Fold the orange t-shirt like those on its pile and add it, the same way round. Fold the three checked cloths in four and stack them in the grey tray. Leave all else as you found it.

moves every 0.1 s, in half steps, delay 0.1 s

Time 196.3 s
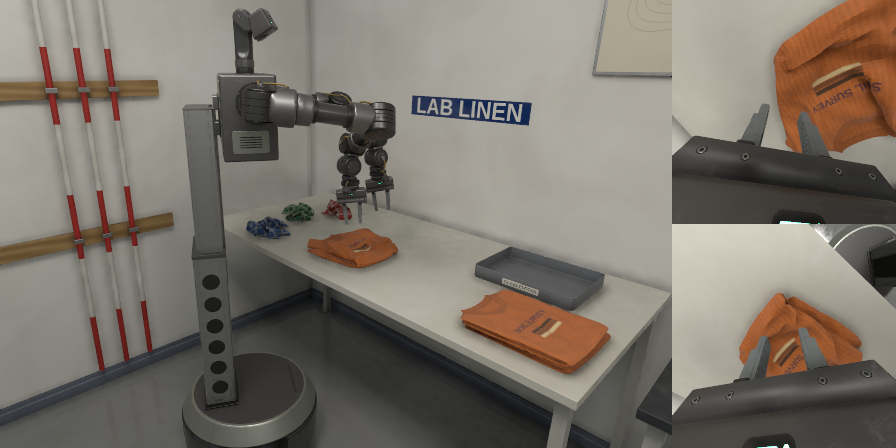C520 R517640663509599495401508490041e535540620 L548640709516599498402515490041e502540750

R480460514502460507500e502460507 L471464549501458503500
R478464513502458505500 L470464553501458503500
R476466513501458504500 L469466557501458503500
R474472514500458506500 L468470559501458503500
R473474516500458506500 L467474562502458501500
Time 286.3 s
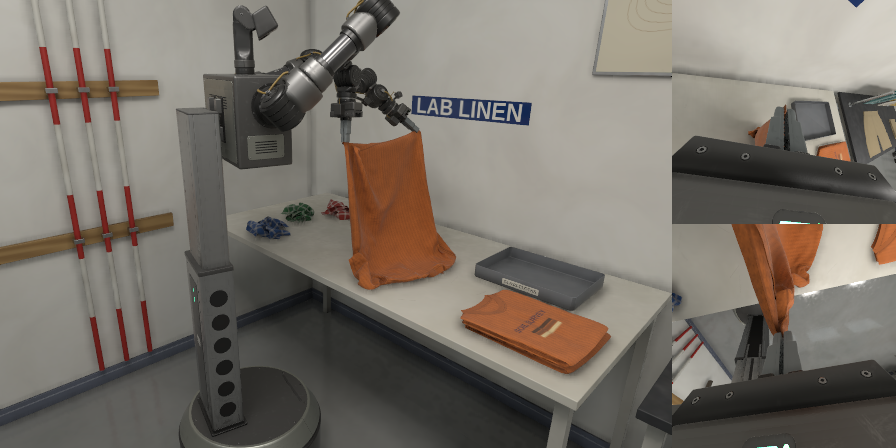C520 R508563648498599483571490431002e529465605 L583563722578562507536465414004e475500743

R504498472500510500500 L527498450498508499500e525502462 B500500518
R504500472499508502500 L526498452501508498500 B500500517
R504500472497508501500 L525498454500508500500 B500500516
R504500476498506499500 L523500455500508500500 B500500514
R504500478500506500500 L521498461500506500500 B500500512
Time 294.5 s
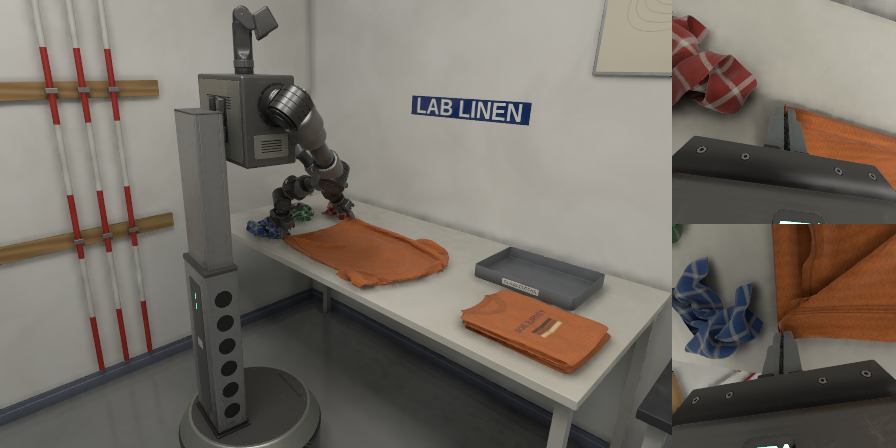C520 R443676717494589545570536438002e498593650 L521676787549574545567500426003e444576757

R501504498502500501500 L503504503
R499510496504498501500 L509510505
R500514494 L514514509
R500516494505498504500 L517516511
R499516496507498505500 L517514511
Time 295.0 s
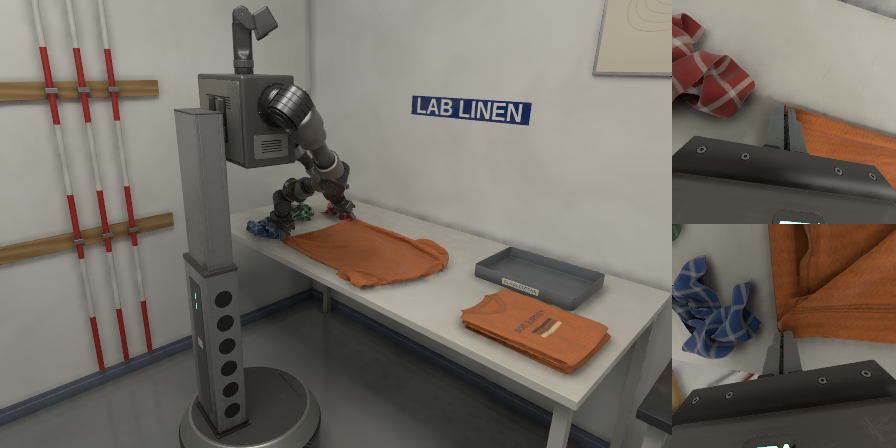C520 R443678716493588547570538439002e499594648 L523679789549575545567500426003e447579752

R499512496507498505500 L512512507
R499508497505498504511e506512485 L507508505500500500510
hold
R496502499502500501500 L501500503
hold
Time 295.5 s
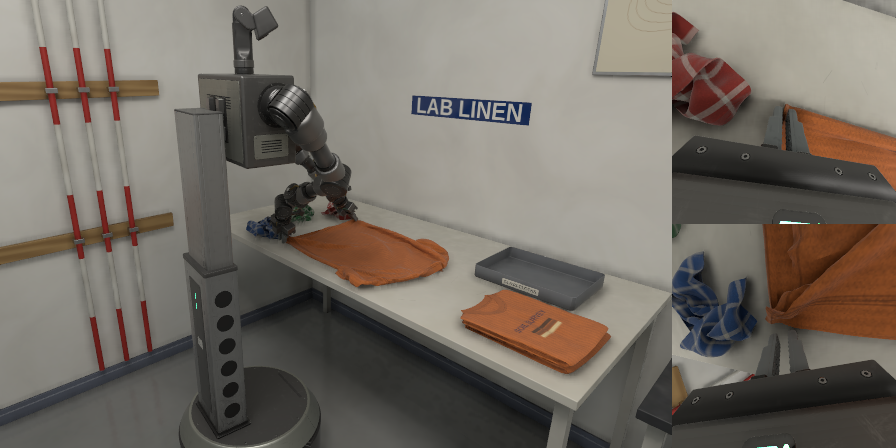C520 R443680716490586550570542441013e500596646 L525680790549575545567500426013e449582748

R500500500502500501511 L500500500500500500511
hold
R503500499500500500507 L500500500500500500507
R501498498498500499500 L501498498
R503494497496500499500 L499496497499500502500
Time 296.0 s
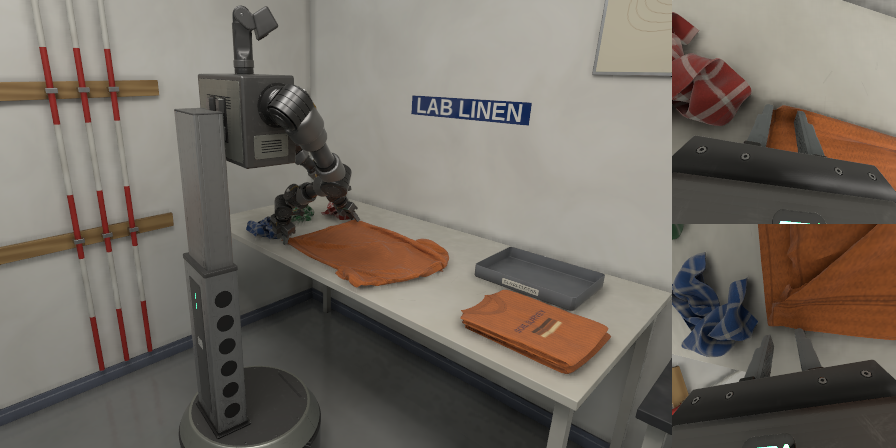C520 R443680716490586550569542442031e500596646 L525680790549575545567500426032e449582747

R509484493494500500500 L496484494497500503500
R515470488492502499504 L493472491495500507504
R524454481492502499500 L490452486493500506500
R530440477491502501500 L489440477493500506500
R539426469489502500500 L486424476493500506500
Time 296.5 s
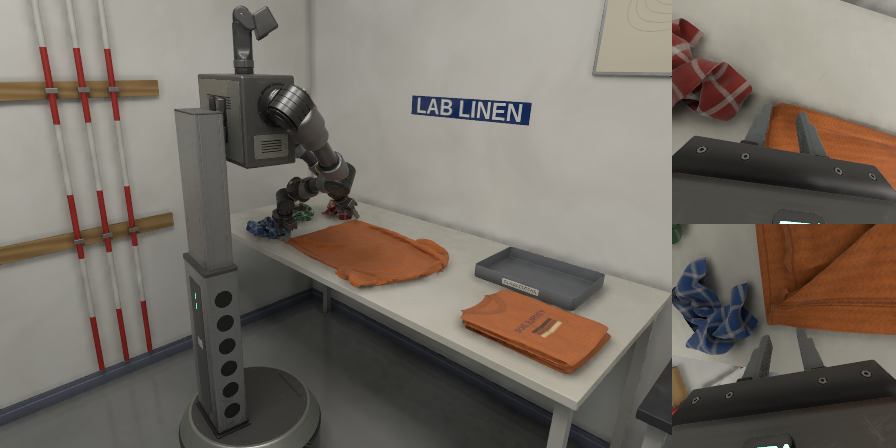C520 R447672712491589545569538439035e506594645 L523673787547578542567500426036e446572757

R544418467489502500504 L485416471493500506504
R543418469492502499500 L484416473495500507500
R540424472492502499500 L484424475496500505500
R529444479 L490442481496500505500
R520464486 L493462489
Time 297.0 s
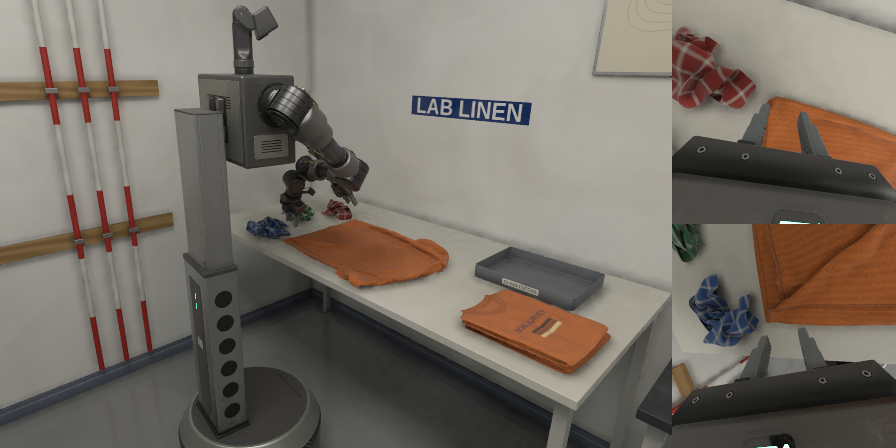C520 R455656706491591540568535435039e514590643 L520656782544581539567500426040e442560767

R509482493 L498480495
R503492497498500499500
L498500499
hold
hold
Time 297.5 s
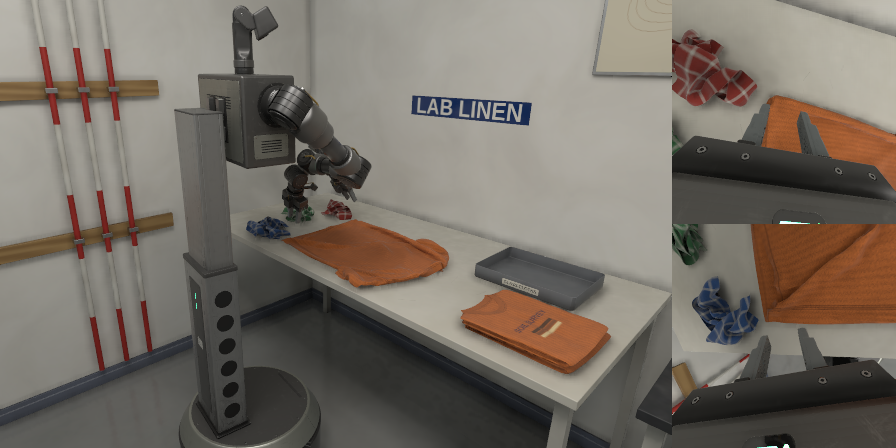C520 R457652704492592539568534435039e516588644 L519652781542582539567500426040e441556769

hold
R507498494498504499500 L494498498499502502500
R514496486497508501500 L487496495499506504500
R526494471494516504500e523486496 L474492490499510508500
R535492457492522505500e536472496 L462488486500516513500e485472518
R548488445487528506500e546454502 L452486480499520515500e482466521
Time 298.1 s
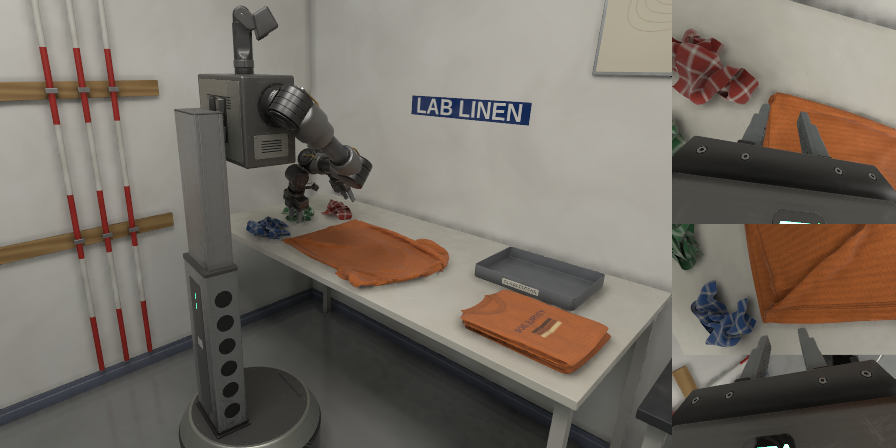C520 R460652701493593537563533430039e519585643 L516652780541584536564502423040e439553771

R553486436486534508500e551446501 L444486477499524519500
R557488431485536507500e555438501 L439488475499524519500
R554490433485538507500e553434500 L437488475499524521500
R554490435482538508500e549432499 L438490473497524520500
R551492436482538508500e548432496 L441492470497524520500
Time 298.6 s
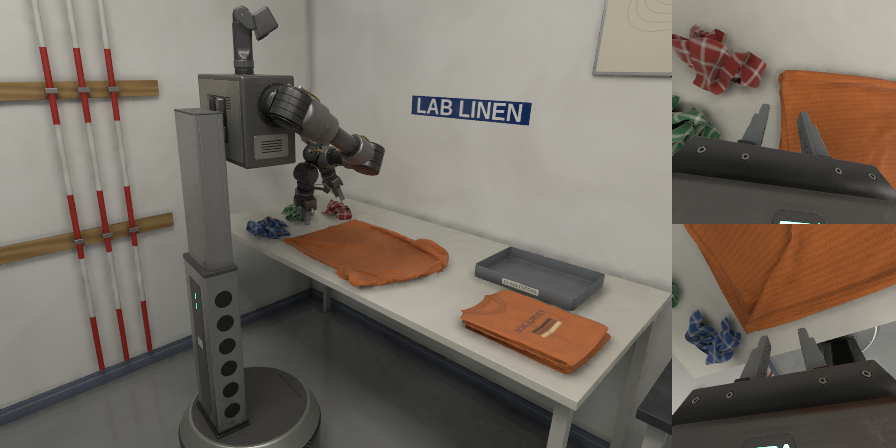C520 R471649687496595530542528414039e529575643 L504649775536589530549509413040e435547776

R553494436484536509500e545438489 L441494468499526521500
R550496439484536509500 L444496462499526521500
R547496441484536509500 L444498460499526521500
R544498444485536507500e533478467 L446500457498526518500
R541500445490536505500e531468473 L448500455498530516500
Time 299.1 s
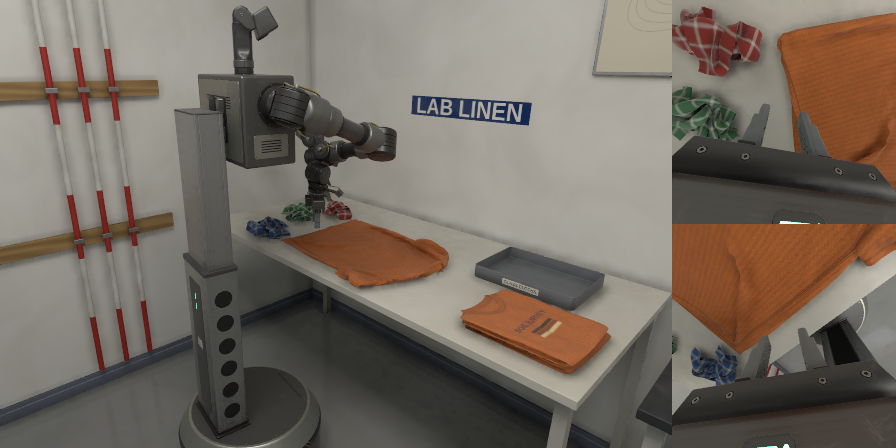C520 R483648673496598518512519402039e540563638 L490648767526594522528515405040e431542778

R540502449493534502500e529472472 L451502454497536514500
R540502449493532502500 L449506454497538514500e478508509
R539504451493532502500 L450508452498540512500e471520509
R538506450493532502500 L450510452498538512500e481514506
R537506452494532500500 L450510452498538512500e490506503
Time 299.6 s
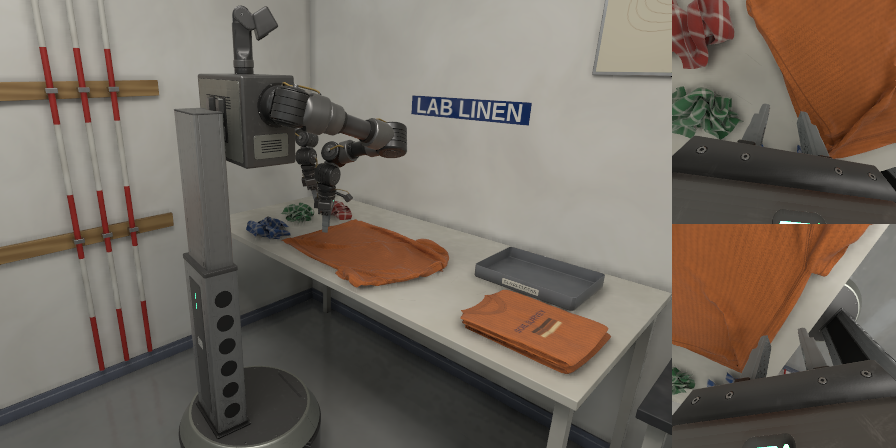C520 R492648660498599512484512402039e547559630 L478648757520597514498515401040e427542780

R537508452494532500500 L448512451497538514500
R536510454494532500500 L446514448495538513500
R532512454493532502500 L446516450496538511500e487524500
R531512456493532502500 L446518450496538511500e484534498
R529512455493532502500 L446520450498540512500e495530496
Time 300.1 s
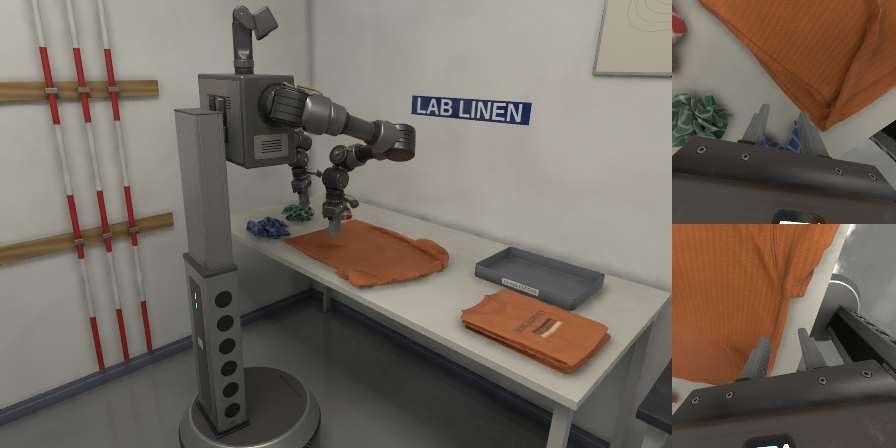C520 R501650648500600507456506410039e553559616 L464652744513599506463511408040e424547780

R530514458494534500500 L444522450498540512500
R528518457494534500500 L445524448498538512500
R528518459494532500500 L445524448497538514500e503534492
R522518463496528501500 L451522454498534512500e498542489
R517516470496524501500 L455522460497530509500
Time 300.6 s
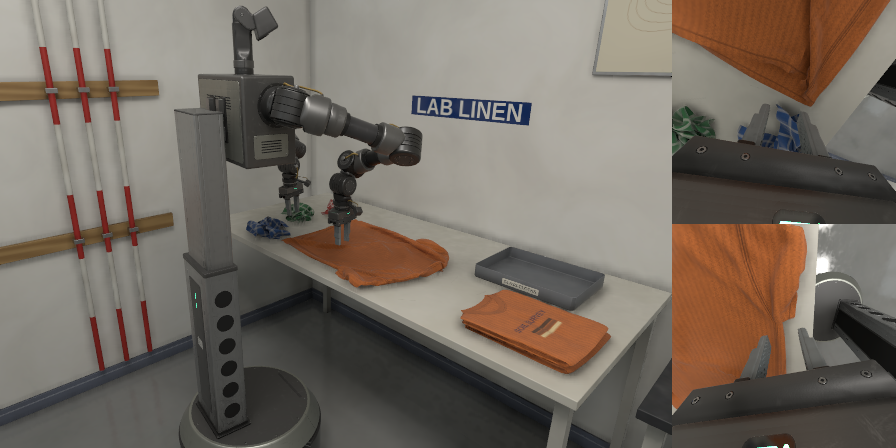C520 R508654638500600502434502425039e555561606 L451657732504600502435504424040e425554778

R511512481497518501500 L466516471498522506500
R507508488497512501500 L479512482499514504500
L491506490
hold
L498500499
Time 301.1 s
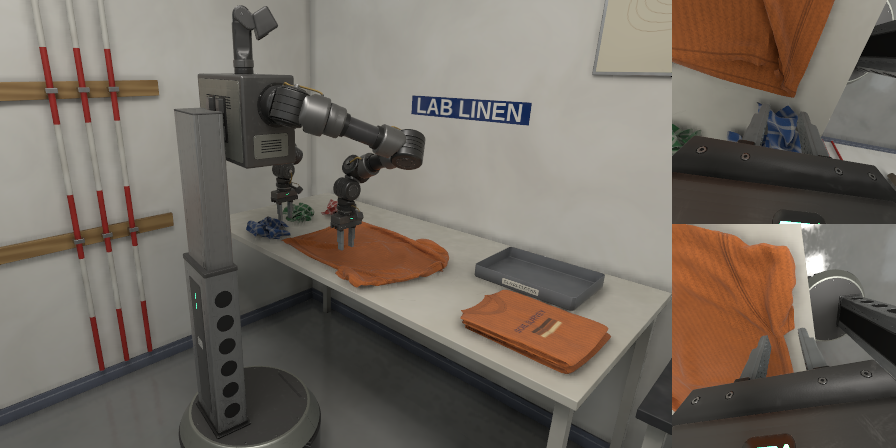C520 R510656634500600500426500433039e555561602 L445660727500600500426500433040e425558777

hold
hold
hold
R505502493 L504504499
R511506483500500500503 L508508496
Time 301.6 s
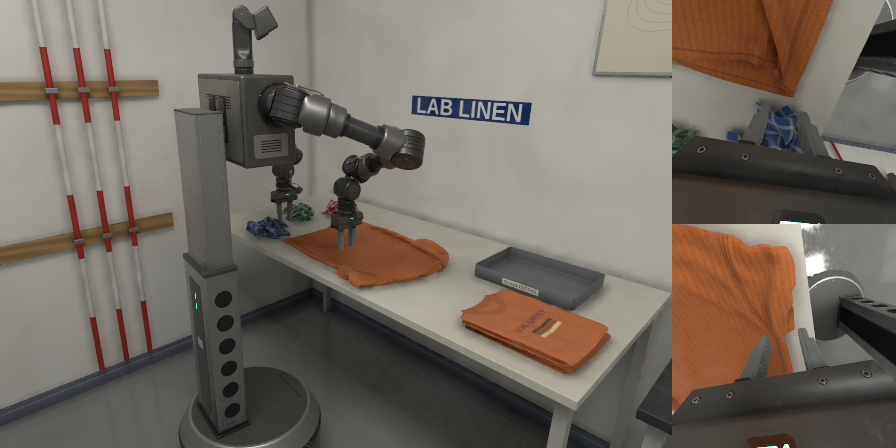C520 R510656634500600500426500433039e555561602 L445660727500600500426500433040e425558777

R521512465 L515518493
R529516451500500500504 L521524489
R535520440 L528530487
R539522435 L531532486
R538524437e503494411 L530534488
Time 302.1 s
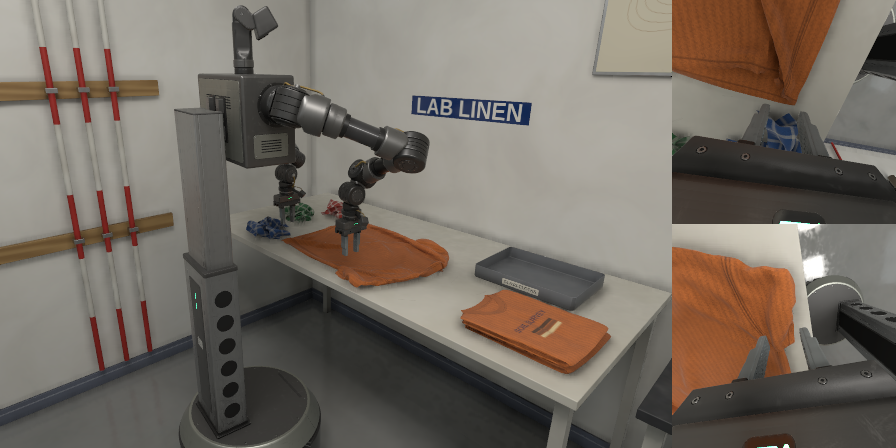C520 R515660624500600500426500433043e557562585 L449665725500600500426500433040e430562773

R536520443 L528530489
R526516458 L520524492
R517510470 L512516496500500500500
L505508498
R502500494
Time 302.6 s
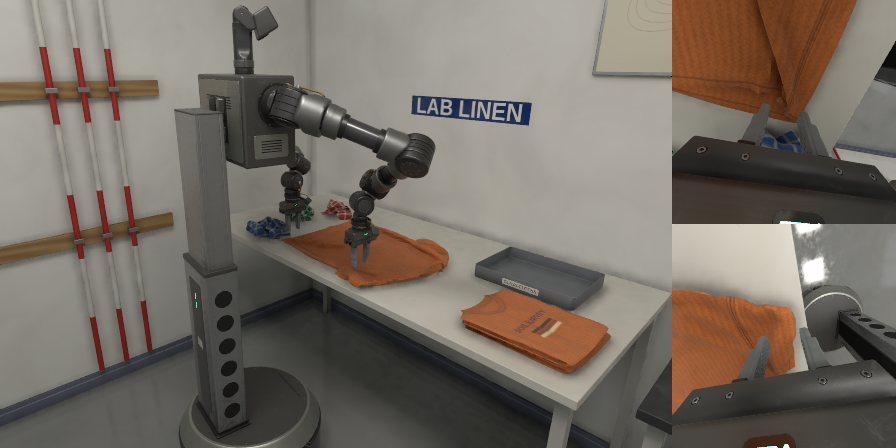C520 R522664614500600500426500433043e556561573 L454671723500600500426500433040e433566770

hold
hold
R497504501500500500503 L498504499
R497510501500500500506 L498508499500500500503
R494520504 L497518501
R493528506500500500505 L497526501500500500504
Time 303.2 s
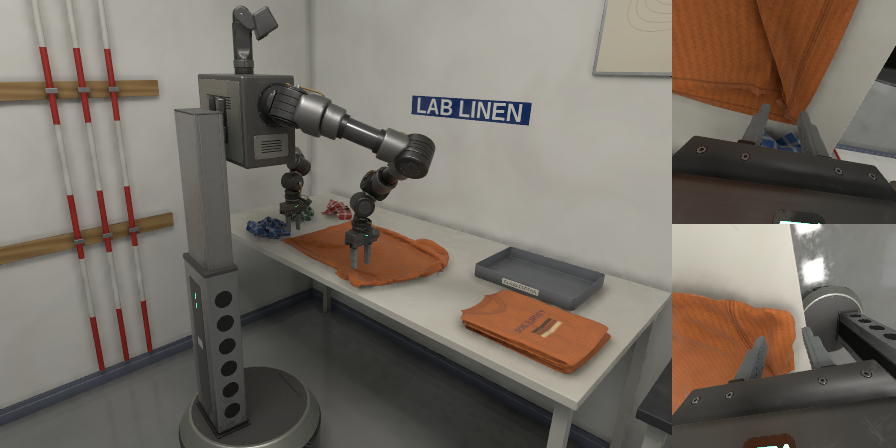C520 R522664613500600500426500433049e556561572 L454672723500600500426500433040e433567770

R491536507 L497532501
R490540505 L499532502
R495538502 L497528501
R498536499 L498524499
R500534500 L500520500
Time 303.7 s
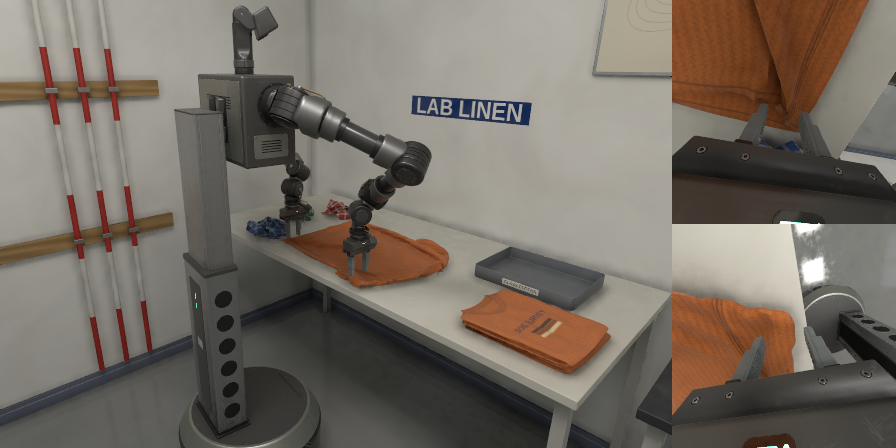C520 R520673615500600500426500433054e553568575 L454679723500600500426500433044e432572768

R500532500 L501518498
R500530500 L500516500
R500526500e493514506 L500514500
R500522500e495510507 L500510500
R500516500e496508505
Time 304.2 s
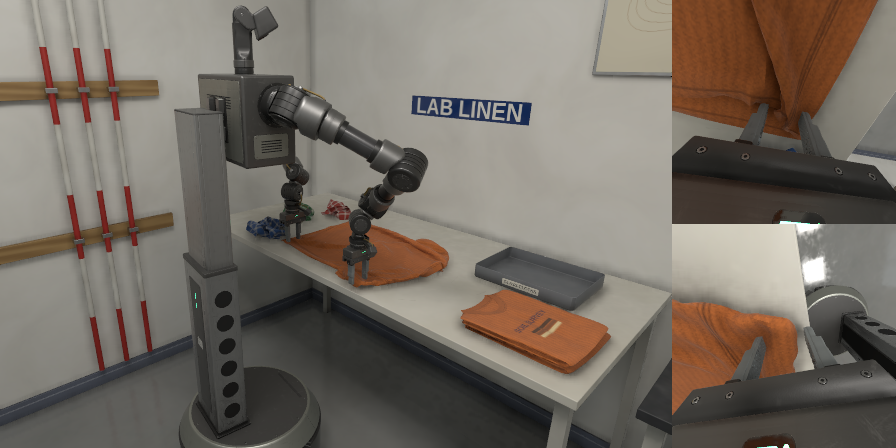C520 R520681614500600500426500433054e551572576 L454683723500600500426500433044e431574767

R498510499e497506501 L500502500
R498506499
hold
hold
hold
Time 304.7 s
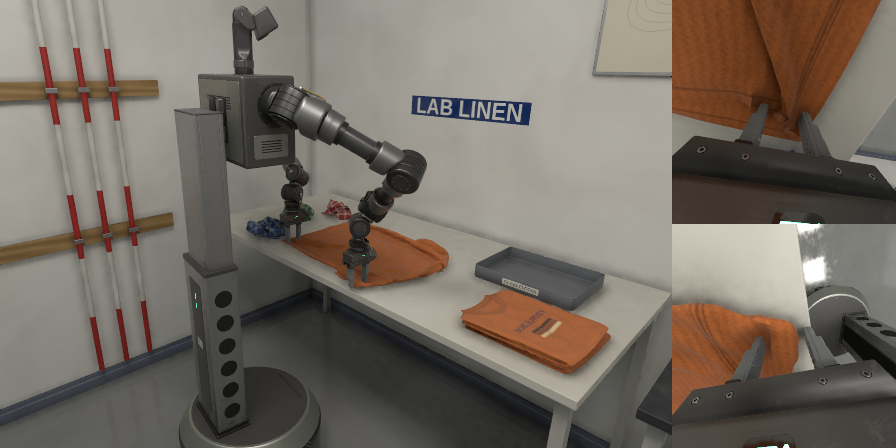C520 R520683614500600500426500433054e551573576 L454684723500600500426500433044e431574766

hold
R500500500500500500494 L501500498500500500495
L499500497
R500500500500500500487 L497500497500500500490
L495500496
R500500500500500500493 L493500495500500500495
L493500495
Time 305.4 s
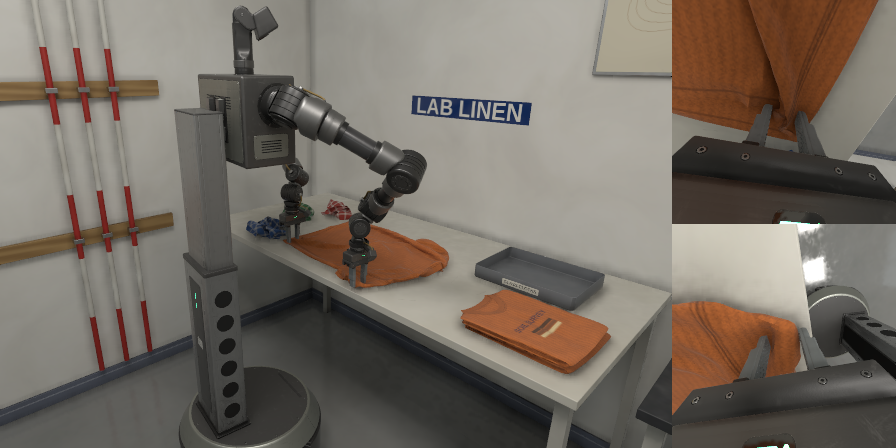C520 R520683614500600500426500433035e551573576 L453684723500600500426500433029e431574766

R500500500500500500493 L493500495500500500495
L496500494
R500500500500500500493 L496500494500500500495
L496500494
R500500500500500500493 L495500496500500500495
